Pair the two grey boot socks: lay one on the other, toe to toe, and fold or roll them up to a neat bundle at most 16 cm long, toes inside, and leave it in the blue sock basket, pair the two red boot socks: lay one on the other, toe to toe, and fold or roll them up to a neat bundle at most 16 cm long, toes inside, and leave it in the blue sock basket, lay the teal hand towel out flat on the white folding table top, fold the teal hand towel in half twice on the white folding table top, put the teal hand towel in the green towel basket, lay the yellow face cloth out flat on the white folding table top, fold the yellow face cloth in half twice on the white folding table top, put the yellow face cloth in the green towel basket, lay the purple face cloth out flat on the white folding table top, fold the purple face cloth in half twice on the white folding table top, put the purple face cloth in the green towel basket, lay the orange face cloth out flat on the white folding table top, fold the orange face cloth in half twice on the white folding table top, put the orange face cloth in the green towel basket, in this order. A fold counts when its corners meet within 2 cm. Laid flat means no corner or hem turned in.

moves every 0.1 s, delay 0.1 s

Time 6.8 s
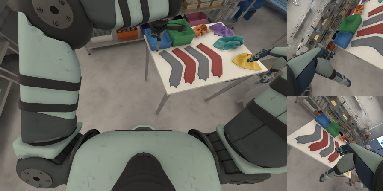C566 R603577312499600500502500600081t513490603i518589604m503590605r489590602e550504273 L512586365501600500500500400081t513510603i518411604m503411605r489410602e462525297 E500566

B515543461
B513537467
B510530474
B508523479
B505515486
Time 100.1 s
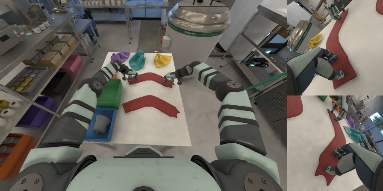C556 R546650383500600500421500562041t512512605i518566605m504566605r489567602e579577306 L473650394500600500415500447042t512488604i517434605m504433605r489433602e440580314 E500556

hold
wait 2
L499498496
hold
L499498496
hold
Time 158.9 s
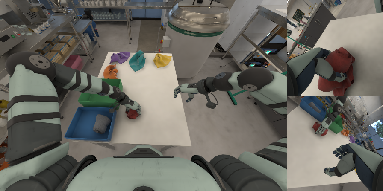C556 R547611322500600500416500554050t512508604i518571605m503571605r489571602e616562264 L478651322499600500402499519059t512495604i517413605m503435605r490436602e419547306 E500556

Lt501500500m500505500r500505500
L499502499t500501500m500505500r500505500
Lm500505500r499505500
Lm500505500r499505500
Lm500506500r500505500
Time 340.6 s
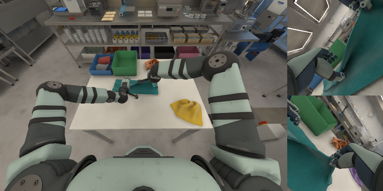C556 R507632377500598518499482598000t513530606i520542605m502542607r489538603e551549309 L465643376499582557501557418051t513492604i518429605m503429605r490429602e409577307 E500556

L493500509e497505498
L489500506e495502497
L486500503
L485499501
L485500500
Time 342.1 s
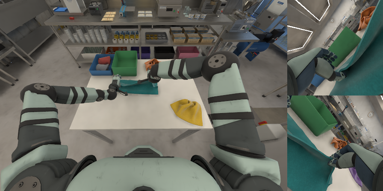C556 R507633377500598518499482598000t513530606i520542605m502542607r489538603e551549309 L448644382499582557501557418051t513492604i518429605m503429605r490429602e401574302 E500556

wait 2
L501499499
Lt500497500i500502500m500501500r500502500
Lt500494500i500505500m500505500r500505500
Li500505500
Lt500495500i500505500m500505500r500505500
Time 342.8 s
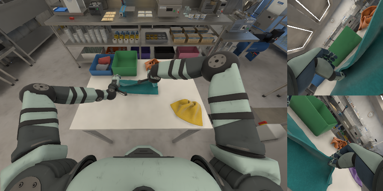C556 R507633377500598518499482598000t513530606i520542605m502542607r489538603e551549309 L447644382499582557501557418047t513490604i518431605m503430605r490431602e401574302 E500556

Lt500496500i500505500m500505500r500505500
Lt500496500i500505500m500505500r500505500
Lt500496500i500505500m500504500r500505500
Li500505500m500505500r500505500
Lt500497500i500505500m500504500r500505500
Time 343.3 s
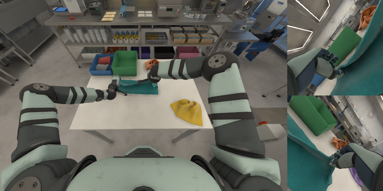C556 R507633377500598518499482598000t513530606i520542605m502542607r489538603e551549309 L447644382499582557501557418033t513483604i518439605m503438605r490438602e401574302 E500556

Lt500497500i500505500m500504500r500506500
Lt500497500i500505500m500504500r500506500
Lt500497500i500505500m500504500r500506500
Lt499496500i500505500m500504500r500506500
Li500505500m500504500r500506500
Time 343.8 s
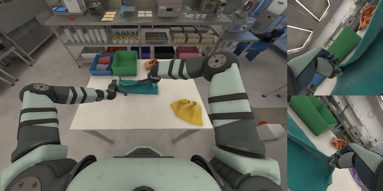C556 R507633377500598518499482598000t513530606i520542605m502542607r489538603e551549309 L447644382499582557501557418022t513479604i518446605m503444605r490447602e401574302 E500556

Lt500496500i500505500m500504500r500506500
Lt500496500i500505500m500505500r500506500
Lt500496500i500506500m500505500r500506500
Lt500496500i500506500m500505500r500506499
Lt500496500i500506499m500505500r500506499
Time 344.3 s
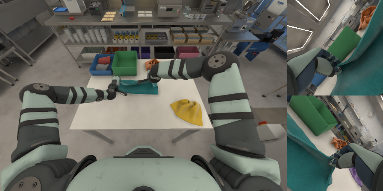C556 R507633377500598518499482598000t513530606i520542605m502542607r489538603e551549309 L447644382499582557501557418010t513474604i518453606m503451605r490456603e401574302 E500556

Lt500496500i500506498m500505500
Lt500495500i500505498m500505500
Lt500494500m500505500
Lt500493500m500505500
Lt500494498i499502499m500502499
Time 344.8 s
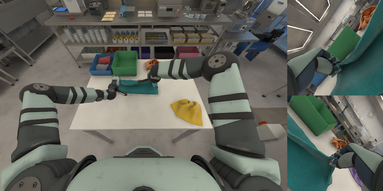C556 R507633377500598518499482598000t513530606i520542605m502542607r489538603e551549309 L447644382499582557501557418002t512472605i518458605m503457606r490462602e401574302 E500556

Lt501487496i499506498m501504498
Lt502482494i498510497m501505497
Lt502481493i499511496m501506497
hold
Lt502481493
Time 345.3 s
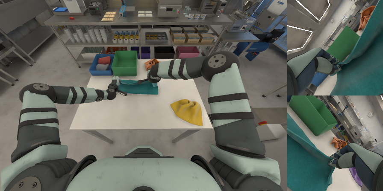C556 R507633377500598518499482598000t513530606i520542605m502542607r489538603e551549309 L447644382499582557501557418000t512471605i517459605m504459606r490462602e401574302 E500556

L501498498
hold
hold
L500498499
L500498499500501500500
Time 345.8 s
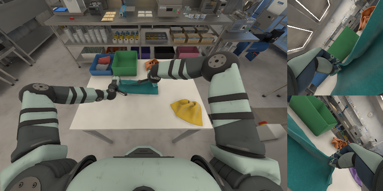C556 R507633377500598518499482598000t513530606i520542605m502542607r489538603e551549309 L447644382499582557501557418000t512470605i520460605m504459606r490462602e401574302 E500556

L501498498
hold
hold
L500498498
hold
hold
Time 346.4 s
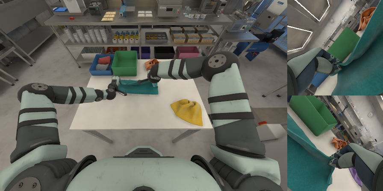C556 R507633377500598518499482598000t513530606i520542605m502542607r489538603e551549309 L447643381500582557500557418000t512470605i520460605m504459606r490462602e400573302 E500556

L501499499
hold
L501498498
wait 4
L500498499499500500500
L500497499498500500500
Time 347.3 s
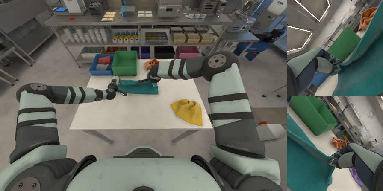C556 R507633377500598518499482598000t513530606i520542605m502542607r489538603e551549309 L447643381500582557500557418000t512470605i520460605m504459606r490462602e400573301 E500556

L501495499496500500500e496501496
L501493499494500500500e494501495
L500491499492500500500
L500490499490500500500
L500490499490500500500
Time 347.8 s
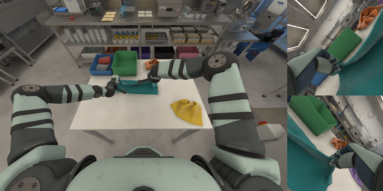C556 R507633377500598518499482598000t513530606i520542605m502542607r489538603e551549309 L447641381500587550500550413000t512470605i520460605m504459606r490462602e397573299 E500556

L500490499490500500500
L500490499490500501500
L500490499490500501500
L500490499490500500500
L500490499490499500500
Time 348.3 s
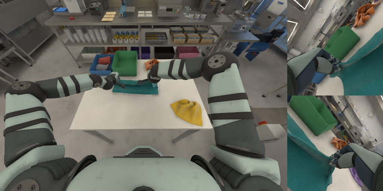C556 R507633377500598518499482598000t513530606i520542605m502542607r489538603e551549309 L447636380500594533500533406000t512470605i520460605m504459605r490462602e398568299 E500556

L500491499491500500500
L501492499492500500500
L501494499494500500500
L501496499497500501500
hold
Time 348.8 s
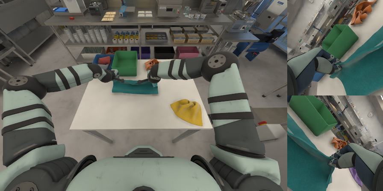C556 R507633377500598518499482598000t513530606i520542605m502542607r489538603e551549309 L446633380500598519500519402000t512470605i520460605m504459605r490462602e401564301 E500556

hold
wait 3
R501499499499500500500 L500499499499500500500
R501499500497500500500 L500499500497500500500
R501499501495498500500 L500499501496500500500
R502500501494497499500 L500499502494500500500
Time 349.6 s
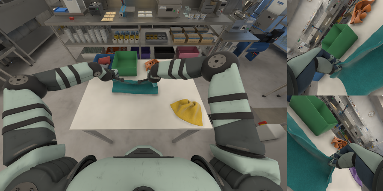C556 R508633377500599516499484599000t513530606i520541605m502542607r489538603e551549309 L446632380500599516500516401000t512470605i520460605m504459605r490462602e401563302 E500556

R503499502493497499500 L500499503492500500500
R502499503491496499500 L501500503491500500500
R502500504491496500500 L500500503491500500500
R501500504491496500500 L500500503491500500500
R501500505491496499500 L500500504491500500500
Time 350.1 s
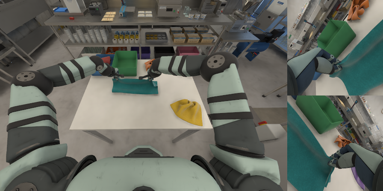C556 R508634379501600502493498600000t513530606i520541605m502542607r489538603e551550309 L446633382500600502500502400000t512470605i520460605m504459605r490462602e407562304 E500556

R501500505491496499500 L500501504491500500500
R501502505491496499500 L499502504491500500500
R501502505491495499500 L500503504492500500500
R501504505492495498500 L500505504493500500500
R501507506492495498500 L500507504493500501500
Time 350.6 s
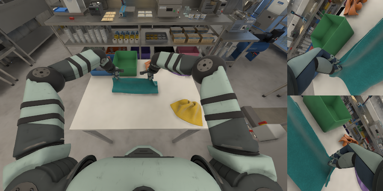C556 R508635381503599485485515598000t513530606i520541605m502542607r489538603e545554310 L446634384501599486500486401000t512470605i520460605m504459605r490462602e416562308 E500556

R501510507492495498500 L500509505493500501500
R501512507492495498500 L501511505494500500500
R502514507493495498500 L500512505495499500500
R499511504494495499500 L500510504496500500500
R498505501496496499500 L501507502497500500500
